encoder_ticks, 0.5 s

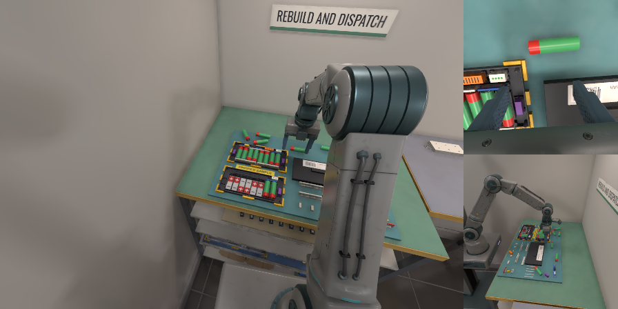R joints -8 27 -8 95 4 58 3, 581 20 65, -1 0 -100, -7 -100 0, 75. Torso joints 372. Base. Camera 3 165 585, 69 13 -72, 18 -98 0
1952,2358,1953,3131,2098,2711,2081,75,372,0,0,2048

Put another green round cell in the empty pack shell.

1984,2434,1953,3028,2101,2738,2049,75,372,0,0,2048
